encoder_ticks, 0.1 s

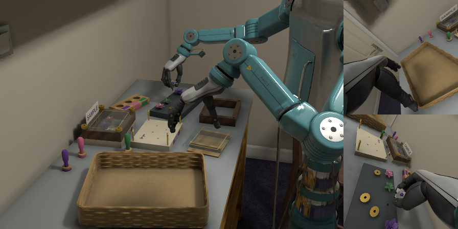R joints 24 56 -14 62 85 -57 -50, 479 -532 881, 0 -1 -100, 91 41 0, 14, tips 15 30 124, 24 57 125, 6 62 125. L joints 44 43 -32 123 37 -98 45, 478 233 1056, 0 0 -100, -100 0 0, 96, tips 15 12 123, 21 -106 124, 4 -106 125. Torso joints 377. Base. Camera 609 1219 1547, -6 -91 -42, -100 7 -1
2323,2690,1894,2756,3017,1404,1483,14,15,30,124,24,57,125,6,62,125,2552,2533,1679,3449,2470,937,2560,96,15,12,123,21,-106,124,4,-106,125,377,0,0,2048

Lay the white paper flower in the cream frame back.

2314,2684,1867,2864,2962,1415,1588,0,16,34,123,23,53,124,6,61,125,2552,2533,1679,3449,2470,936,2560,96,15,12,123,21,-106,124,4,-106,125,377,0,0,2048
